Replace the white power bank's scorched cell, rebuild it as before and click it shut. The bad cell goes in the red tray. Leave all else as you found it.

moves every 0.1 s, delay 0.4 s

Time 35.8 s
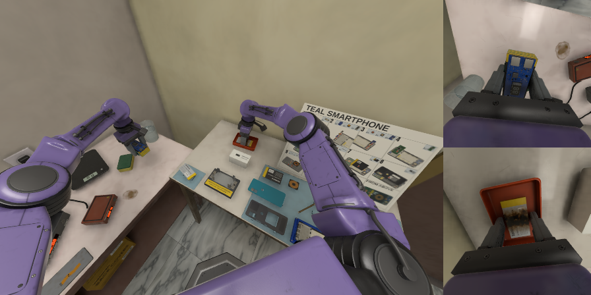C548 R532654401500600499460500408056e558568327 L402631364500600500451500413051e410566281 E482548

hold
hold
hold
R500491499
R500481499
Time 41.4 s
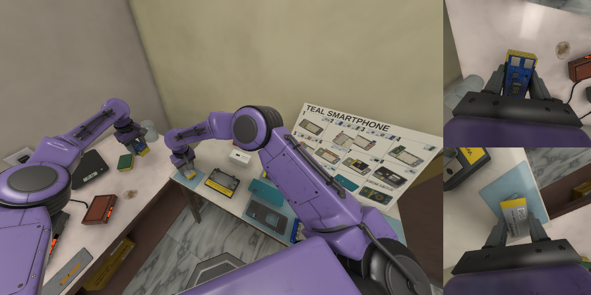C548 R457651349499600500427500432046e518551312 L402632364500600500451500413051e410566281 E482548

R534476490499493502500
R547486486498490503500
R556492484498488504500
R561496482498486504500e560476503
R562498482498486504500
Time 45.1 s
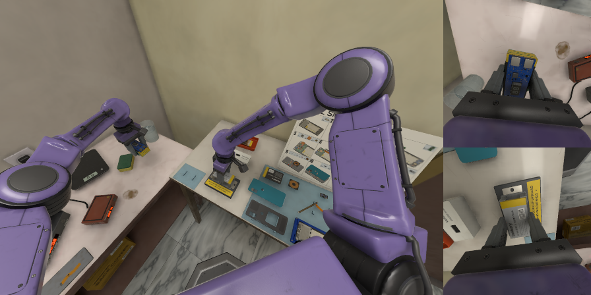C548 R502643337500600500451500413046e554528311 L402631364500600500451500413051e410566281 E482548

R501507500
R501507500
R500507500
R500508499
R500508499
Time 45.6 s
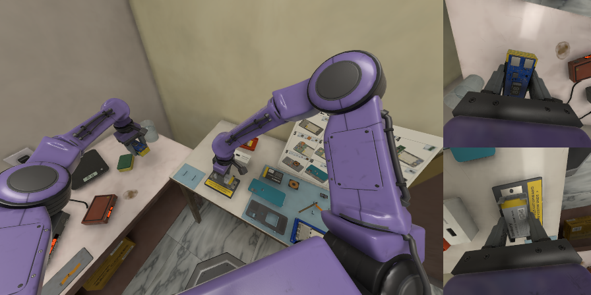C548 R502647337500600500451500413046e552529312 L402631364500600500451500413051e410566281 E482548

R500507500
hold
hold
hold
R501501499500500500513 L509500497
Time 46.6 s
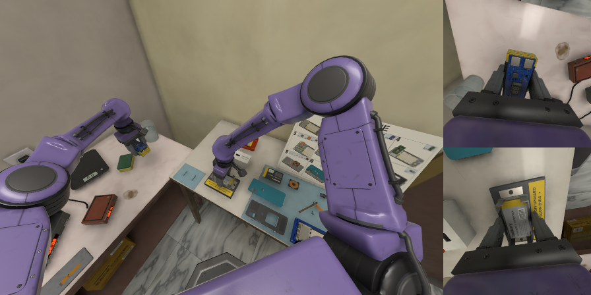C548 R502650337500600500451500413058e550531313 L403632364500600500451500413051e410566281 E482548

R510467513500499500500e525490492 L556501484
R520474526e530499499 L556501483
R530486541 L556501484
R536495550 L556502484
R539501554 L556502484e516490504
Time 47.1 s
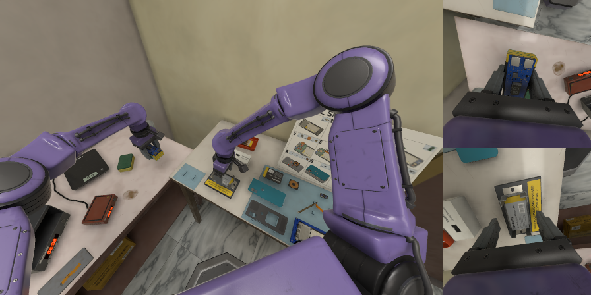C548 R502641337500600500451500413078e553527310 L421633359500600500451500413051e407559279 E482548

R539502554 L556502484e518492505
R534502547 L556501484e520493505
R527502537 L556501484e523493506
R517502523 L555501484e525493506
R509500512 L556501484e526495506
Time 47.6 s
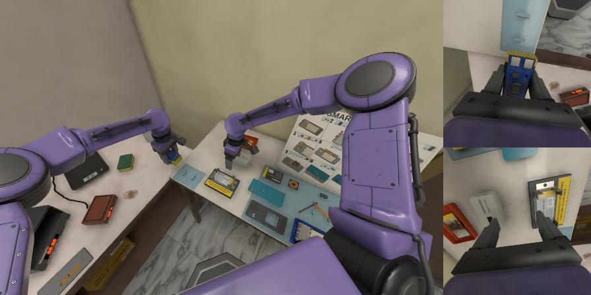C548 R514637355499600500452499412078e565530312 L444633353500600500451500413051e412553279 E482548

L555502483e528496506
L556502483e530497506
R500500500 L556502484e532498505
L556502484e533500505
L554502484e533501504
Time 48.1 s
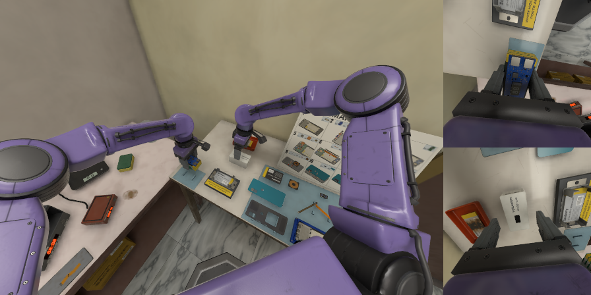C548 R522637367499600500452499412078e570536315 L467634347500600500451500413051e421550282 E482548

L551503485e533502503
L543506487e529505503
L535510489
L524512493
L515512495
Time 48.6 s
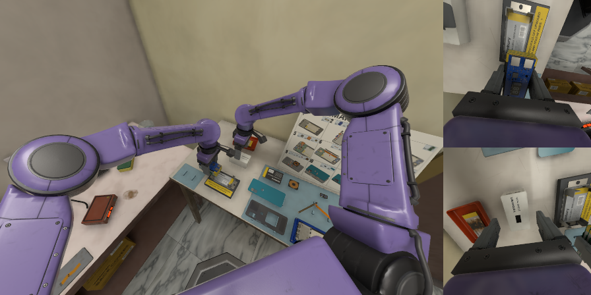C548 R523637367500600500452500412078e570536315 L489635341500600500451500413051e434550284 E482548

hold
hold
hold
hold
L499501500498499503500
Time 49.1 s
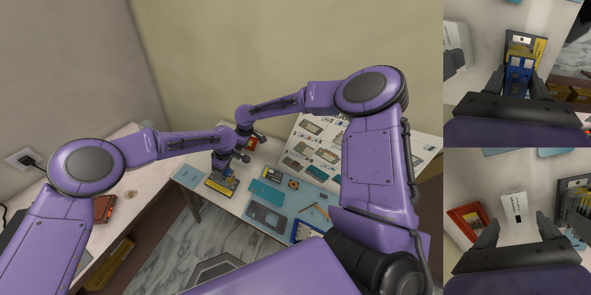C548 R523637367500600500452500412078e570536315 L501640337500600500451500413051e443553285 E482548

L498502499495499508500
L498503499494499510500
L499505499e514513502
L499506499e505512503
L500506499
L501504498
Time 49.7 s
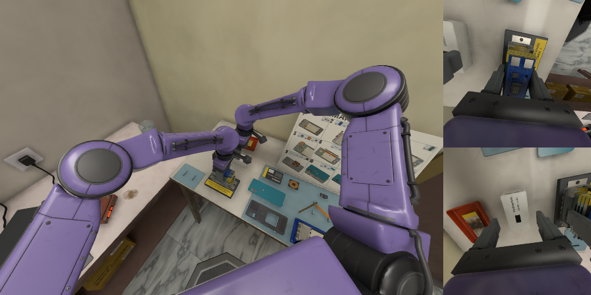C548 R523637367500600500452500412078e570536315 L501641337495600497451495413051e446554285 E482548

L502502498500500499500e496506502
L503501498498500497500e494507502
L502501500497500496500
L502501502498500496500
L502501503500500497500
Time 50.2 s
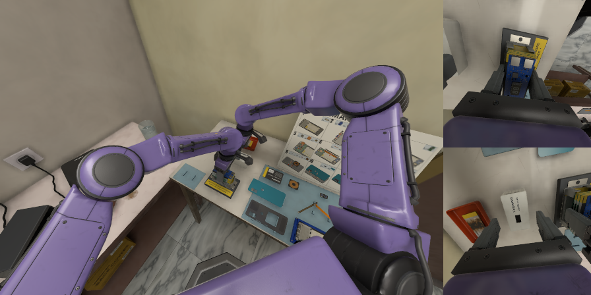C548 R523637367500600500452500412078e570536315 L501643337491599494452490413051e449558286 E482548

L501502502505500496500
L501503502509500494500
L501503501509500493500
L501503501506500493500
L501504501
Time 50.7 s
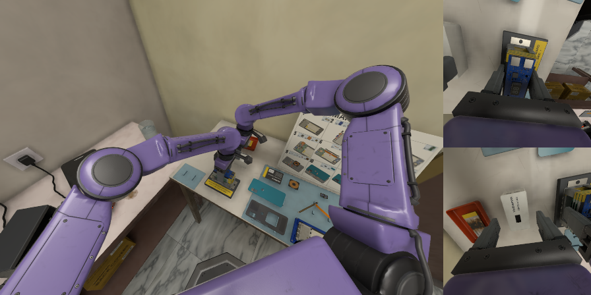C548 R523637367500600500452500412078e570536315 L502643337495600492451491413051e448560287 E482548

L501505501
L501507501500499500500
L501507501
L501508501500499501500
L501508501500499501500
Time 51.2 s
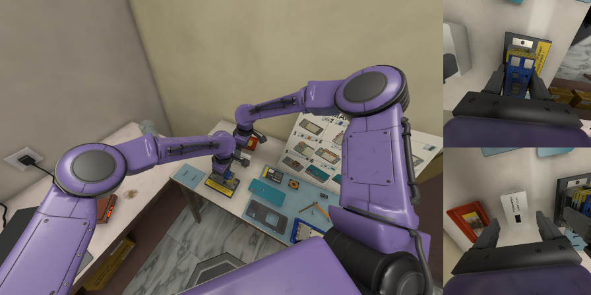C548 R523637367500600500452500412078e570536315 L502645337503600501451502413051e442557287 E482548

L501508501
L501507501500500501500
L501506501500499501500
L500504501500499502500
hold
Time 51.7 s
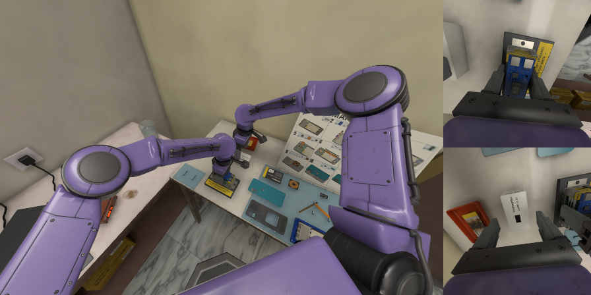C548 R523637367500600500452500412078e570536315 L502648337502600500451501413051e443559287 E482548

L500501501
hold
hold
L500500500500500500500
hold
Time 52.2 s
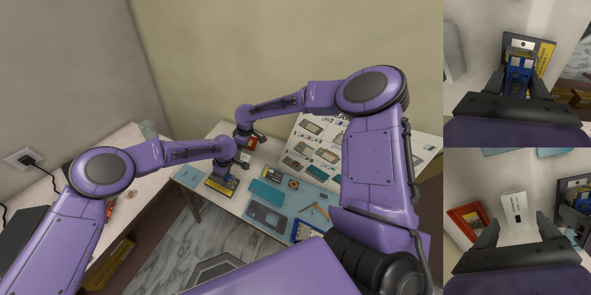C548 R523637367500600500452500412078e570536315 L501650337500600500451500413051e444560287 E482548

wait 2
R500505500 L500500500500500500514
R499511500500499500500 L500499500
R499519500 L500493500
R499523500 L500484501
R500524500 L500473501
R500522500 L498465501
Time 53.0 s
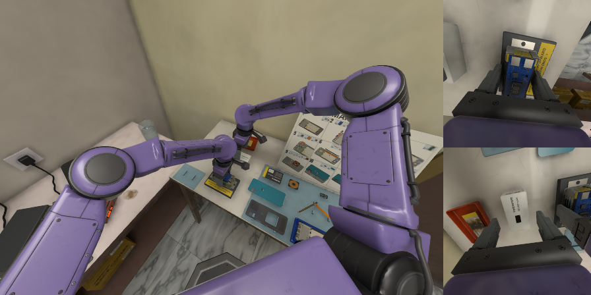C548 R523638367500600500452500412078e570536315 L501650337500600500451500413065e444560287 E482548

R500518500 L484466504e484481495
R500512500 L467471508e473484496
R500507500 L451480513e464489496
R499503500500500500469 L440487516e460493495
L435492517e459496494
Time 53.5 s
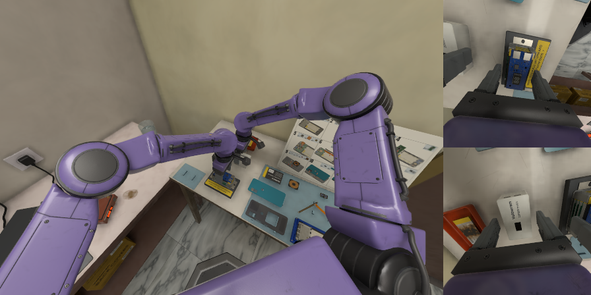C548 R522646367500600500452500412078e568540318 L501641338500600500451500413065e443556286 E482548

L434493518e460499493
L434494518e462501492
L434494518e465503492
L433494518e467504491
L433494518e470505491
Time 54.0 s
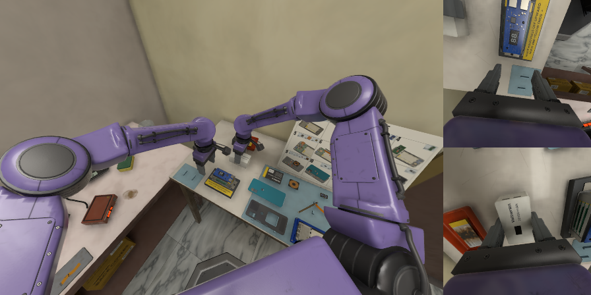C548 R522649367500600500452500412055e567541319 L481634343500600500451500413065e430551284 E482548

L433494517e473505491
L434494517e476507492
L433494517e479508493
L433494518e482512495
L433494518
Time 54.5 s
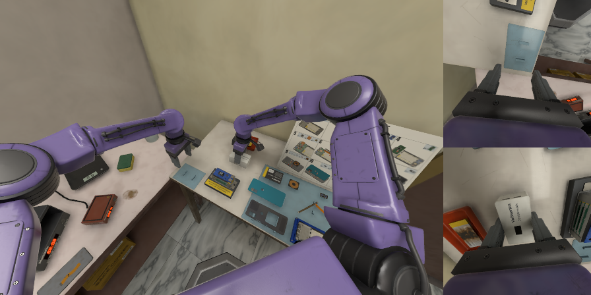C548 R522649367500600500452500412055e567541319 L454631350500600500451500413065e415552281 E482548

L434494518
L434494518501499501500
L437494517
L445495514
L457496511
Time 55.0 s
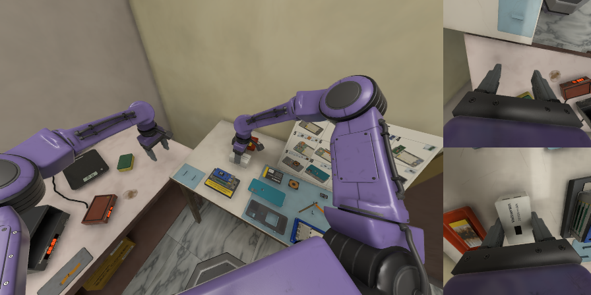C548 R522649367500600500452500412055e567541319 L427629357500600500451500413065e407556278 E482548

L473497507
hold
L495499502
hold
hold
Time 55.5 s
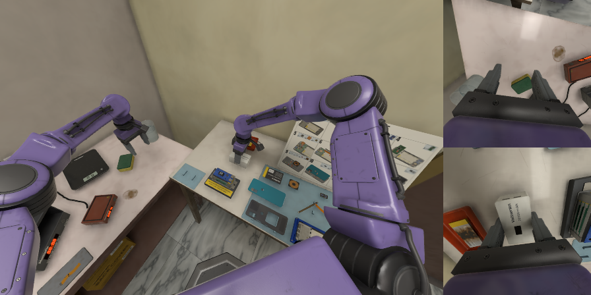C548 R522649367500600500452500412055e567541319 L404626363500600500451500413065e407562279 E482548

hold
R500495500
R500489500
R499476498501500499500
R498465496502501498500
R496455493502501497500e502474484
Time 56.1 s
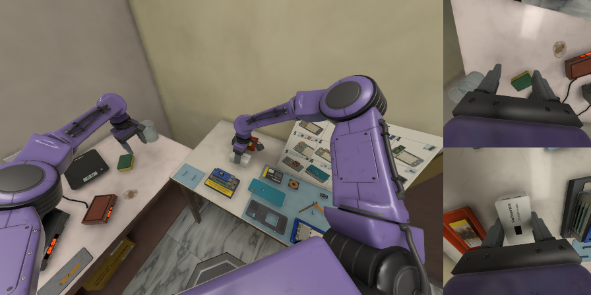C548 R522649367500600500452500412055e567541319 L402626364500600500452500413065e408563280 E482548

R493452490501501496500e502473482
R487457482501500497500
R481467473501500497500
R473480462501500497500
R466490453501500497500
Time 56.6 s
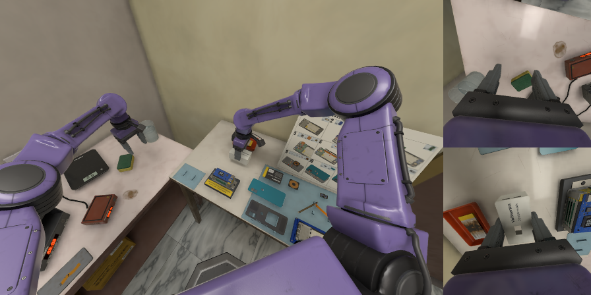C548 R522639366501600502452502412055e568535315 L402626364499600500452500413065e408563280 E482548

R462497449501500497500
R463501449501500498500
R469506457501500498500
R476510466e478495493
R485512477e485500498
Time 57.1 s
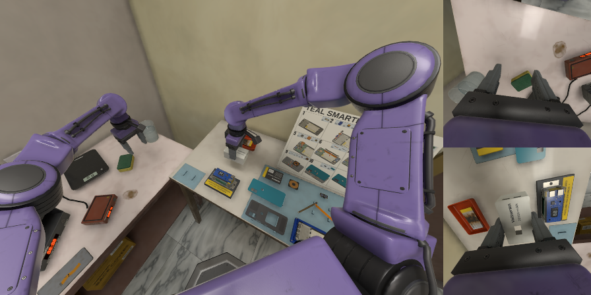C548 R514627355505600504452506413055e564525308 L402626364499600500452500413065e408563280 E482548

R490511486
R495508493
hold
hold
hold
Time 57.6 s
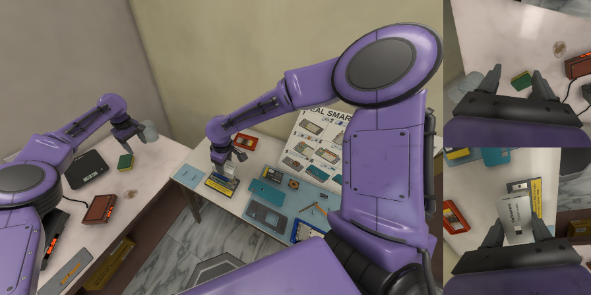C548 R502629338508600505452509413055e553520304 L402626364500600501452500413065e408563280 E482548

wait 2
R500502500
R500505500
R500507500
R501508500
R501508500
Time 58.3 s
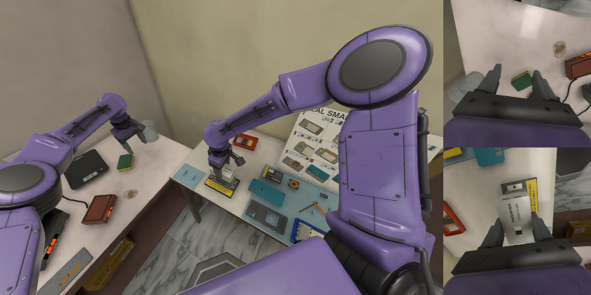C548 R500631337508600505452508413055e551520304 L402626364500600501452500413065e408563280 E482548

R501508500
R500507500
R501505500
R502503499
R502502499501501502500
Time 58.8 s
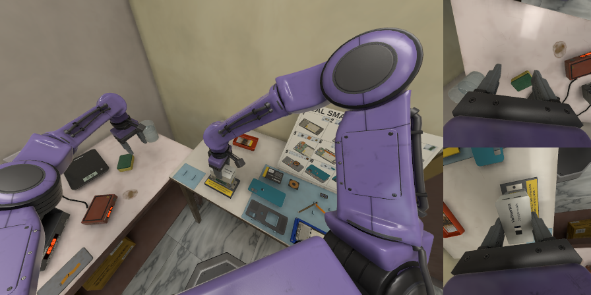C548 R501633337508600505452508413055e550521305 L402626364500600500452500413065e408563280 E482548

R502502498502500504500
R502502499503500504500
R502501501
R502502502498500503500
R502502503494500504500
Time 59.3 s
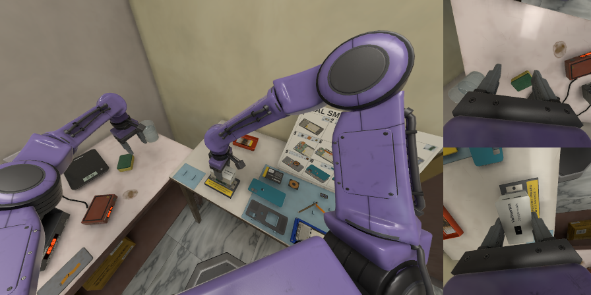C548 R501635336508600505452508413055e550522305 L402626364500600500452500413065e408563280 E482548

R502504503491500505500
R502504503490500505500
R501505503492500504500
R501506502
R500507501
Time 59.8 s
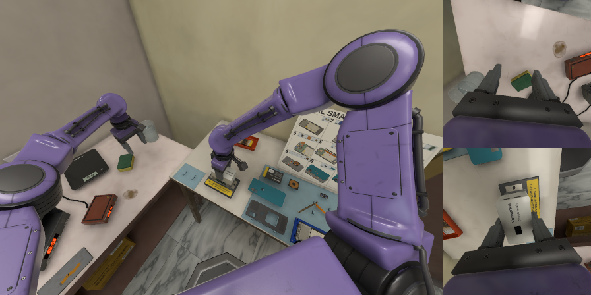C548 R502636337502600505451506413055e553522306 L402626364500600501452500413065e409563280 E482548

R500507501
R500508501502500499500
R500508500
R501508500502500499500
R500509500502500499500
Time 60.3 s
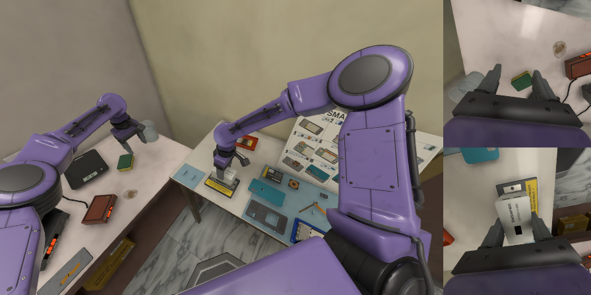C548 R502638338497600495452494413055e559527311 L402626364500600501452500413065e408563280 E482548

R500508500
R500507500502500499500
R500506500503500499500
hold
R500502500502500499500
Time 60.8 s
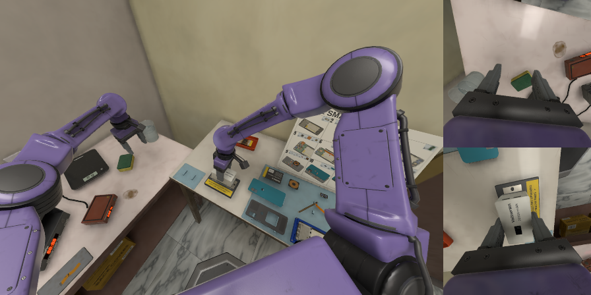C548 R502641338498600497451496413055e556528311 L402626364500600501452500413065e408563280 E482548

hold
hold
hold
R500503500
R500507499
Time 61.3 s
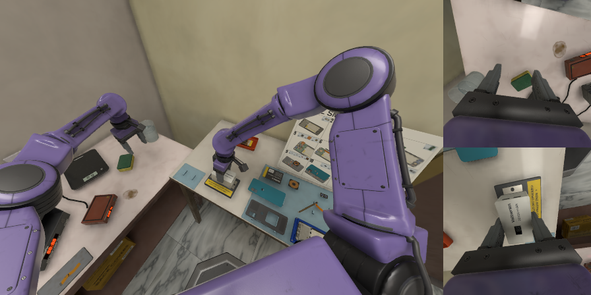C548 R502643337499600500451499413055e554527311 L402626364500600501452500413065e408563280 E482548

R500509499
R500510499
R500514500e499508507
R500516500
hold
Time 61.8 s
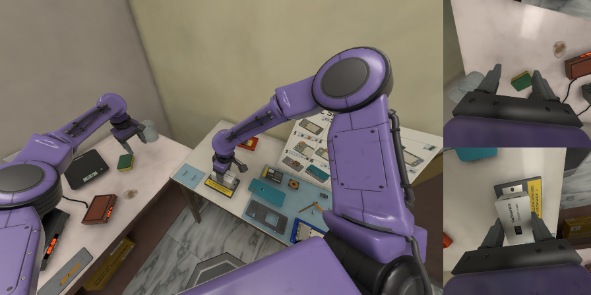C548 R501643337500600500451500413055e553527311 L402626364500600501452500413065e408563280 E482548

hold
R501512500
R501509500
R501506500
R501503500
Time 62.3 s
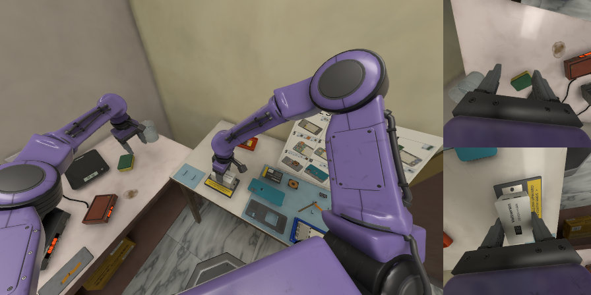C548 R501644338500600501452501413055e552528313 L402626364499600501452500413065e408563281 E482548

hold
hold
hold
R500500500
R500498500
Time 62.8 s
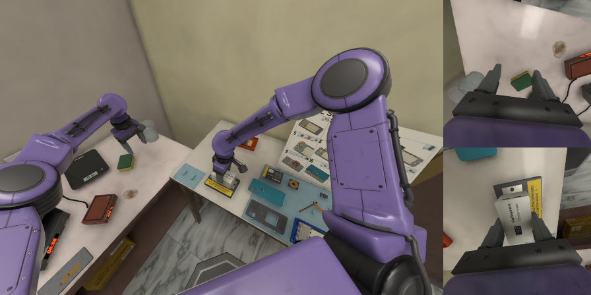C548 R501644338500600501451501413055e553528311 L402626364500600501452500413065e408563281 E482548

hold
hold
hold
R500499500
R500500500499500500523
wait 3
R501500499
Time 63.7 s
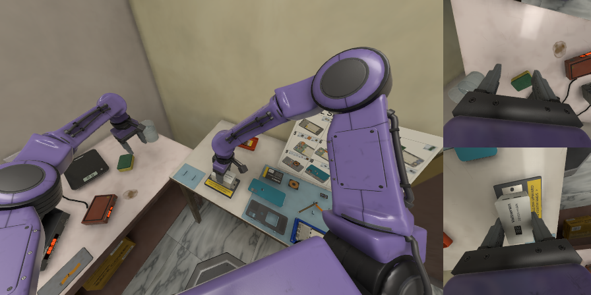C548 R501644337500600501451501413055e553528311 L402626364500600500452500413065e408563280 E482548

R501494499
R501487499
R500477500
R501469499
R509466495
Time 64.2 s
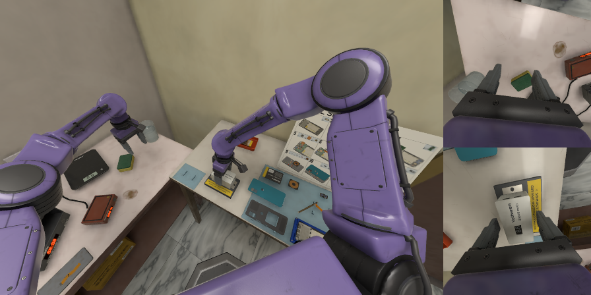C548 R501644337500600500451500413078e553528311 L402626364500600500452500413065e408563280 E482548

R518467489
R529472483e536482477
R536476480e540484475
R535481480e538488477
R529486483
